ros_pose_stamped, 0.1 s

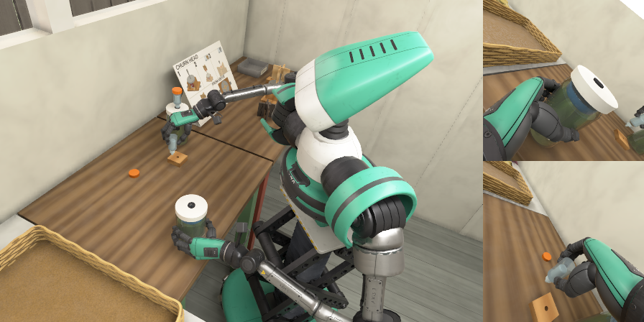R 380 -432 138, 33 -1 -95, 95 3 33, 25, tips 15 27 124, 24 67 125, 6 67 124, -10 41 57, -21 41 52. L 387 -66 85, 11 -97 -24, -99 -11 0, 86, tips 15 1 125, 21 -99 125, 4 -100 126, -13 -99 122, -28 -96 106. Base. Camera 538 568 880, -32 -71 -63, -94 32 11
right_pose: {position: {x: 0.3797, y: -0.4323, z: 0.1383}, orientation: {x: 0.688, y: 0.707, z: 0.113, w: 0.120}}
right_gripper: {position: 0.0253}
right_thumb: {thumb_x: 0.0151, thumb_y: 0.0269, thumb_z: 0.1236}
right_index: {index_x: 0.0242, index_y: 0.0672, index_z: 0.1251}
right_middle: {middle_x: 0.0064, middle_y: 0.0673, middle_z: 0.1243}
right_ring: {ring_x: -0.0096, ring_y: 0.0412, ring_z: 0.0573}
right_little: {little_x: -0.0214, little_y: 0.0405, little_z: 0.0519}
left_pose: {position: {x: 0.3873, y: -0.0661, z: 0.0852}, orientation: {x: 0.586, y: -0.523, z: 0.459, w: 0.414}}
left_gripper: {position: 0.0855}
left_thumb: {thumb_x: 0.0151, thumb_y: 0.0010, thumb_z: 0.1246}
left_index: {index_x: 0.0211, index_y: -0.0994, index_z: 0.1252}
left_middle: {middle_x: 0.0038, middle_y: -0.0997, middle_z: 0.1256}
left_ring: {ring_x: -0.0127, ring_y: -0.0986, ring_z: 0.1225}
left_little: {little_x: -0.0281, little_y: -0.0960, little_z: 0.1065}
base: {forward: 0.0000, left: 0.0000, turn_left: 0.000}

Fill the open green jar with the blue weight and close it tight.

right_pose: {position: {x: 0.4021, y: -0.3891, z: 0.1705}, orientation: {x: 0.626, y: 0.760, z: 0.123, w: 0.123}}
right_gripper: {position: 0.0103}
right_thumb: {thumb_x: 0.0181, thumb_y: 0.0529, thumb_z: 0.1141}
right_index: {index_x: 0.0221, index_y: 0.0542, index_z: 0.1212}
right_middle: {middle_x: 0.0060, middle_y: 0.0573, middle_z: 0.1204}
right_ring: {ring_x: -0.0106, ring_y: 0.0421, ring_z: 0.0565}
right_little: {little_x: -0.0211, little_y: 0.0409, little_z: 0.0514}
left_pose: {position: {x: 0.3877, y: -0.0665, z: 0.0850}, orientation: {x: 0.588, y: -0.521, z: 0.461, w: 0.413}}
left_gripper: {position: 0.0707}
left_thumb: {thumb_x: 0.0166, thumb_y: -0.0421, thumb_z: 0.1197}
left_index: {index_x: 0.0208, index_y: -0.0804, index_z: 0.1272}
left_middle: {middle_x: 0.0044, middle_y: -0.0856, middle_z: 0.1255}
left_ring: {ring_x: -0.0125, ring_y: -0.0914, ring_z: 0.1234}
base: {forward: 0.0001, left: 0.0001, turn_left: 0.000}
